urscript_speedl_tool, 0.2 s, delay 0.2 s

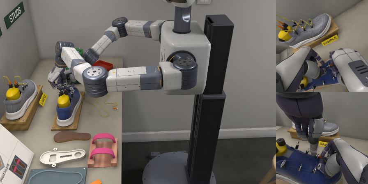R -391 796 1242, -16 85 -51, -99 -11 11, 0, tips 17 36 106, 19 53 108, 6 44 65, -10 42 58, -22 41 53. L -392 757 1216, 27 96 10, 94 -29 19, 4, tips 15 -33 124, 16 -60 125, 6 -44 74, -10 -40 66, -22 -39 60. Base. Camera 870, -1 54 84, 100 1 0

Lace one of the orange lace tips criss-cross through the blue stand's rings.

speedl(in_tool([0.009, -0.003, 0.004, 0.11, 0.36, -0.08]), a=5) # right
rq_move(254) # right
set_thumb([0.005, 0.003, -0.004]) # right
set_index([0.000, 0.000, 0.000]) # right
set_middle([0.000, 0.000, 0.000]) # right
set_ring([0.000, 0.000, 0.000]) # right
set_little([0.000, 0.000, 0.000]) # right
speedl(in_tool([0.003, -0.001, 0.024, 0.00, -0.02, -0.01]), a=5) # left
rq_move(245) # left
set_thumb([0.000, 0.000, 0.000]) # left
set_index([0.000, 0.000, 0.000]) # left
set_middle([0.000, 0.000, 0.000]) # left
set_ring([0.000, 0.000, 0.000]) # left
set_little([0.000, 0.000, 0.000]) # left
set_base([0.000, 0.000, 0.00])
